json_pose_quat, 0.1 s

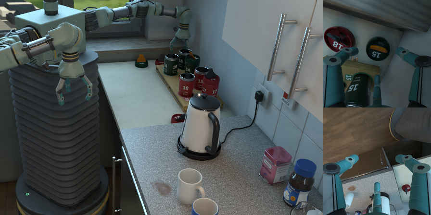R 437 -299 1126, 0 0 -100, 0 100 0, 96, tips 0 -57 147, 48 28 147, -48 28 147. L 302 783 937, 0 0 -100, -9 100 0, 97, tips 0 56 146, 49 -28 147, -49 -28 147. Base. Camera 1349 -1183 1827, -44 74 -51, 84 54 6
{"right": {"position": [0.437, -0.299, 1.126], "rotation": [0.001, 0.000, -1.000, 0.000], "gripper": 0.096, "thumb": [0.000, -0.057, 0.147], "index": [0.048, 0.028, 0.147], "middle": [-0.048, 0.028, 0.147]}, "left": {"position": [0.302, 0.783, 0.937], "rotation": [0.001, 0.043, -0.999, 0.000], "gripper": 0.097, "thumb": [0.000, 0.056, 0.146], "index": [0.049, -0.028, 0.147], "middle": [-0.049, -0.028, 0.147]}, "base": [0.000, 0.000, 0.000]}

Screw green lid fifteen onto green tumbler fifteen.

{"right": {"gripper": 0.097, "thumb": [0.000, -0.056, 0.147], "index": [0.049, 0.028, 0.147], "middle": [-0.049, 0.028, 0.147]}, "left": {"position": [0.303, 0.785, 0.912], "rotation": [0.001, 0.042, -0.999, -0.001]}}
